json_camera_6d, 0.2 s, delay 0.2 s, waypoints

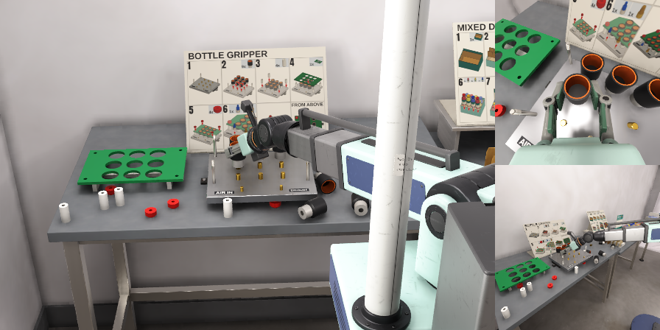R -25 -39 1809, -41 18 89, 86 -27 44, 43. Camera 923, -3 -88 -48
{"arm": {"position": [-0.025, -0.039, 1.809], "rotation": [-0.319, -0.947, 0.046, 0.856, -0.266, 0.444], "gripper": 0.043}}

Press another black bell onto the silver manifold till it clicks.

{"arm": {"position": [-0.024, -0.026, 1.816], "rotation": [-0.318, -0.947, 0.049, 0.856, -0.265, 0.444], "gripper": 0.032}}
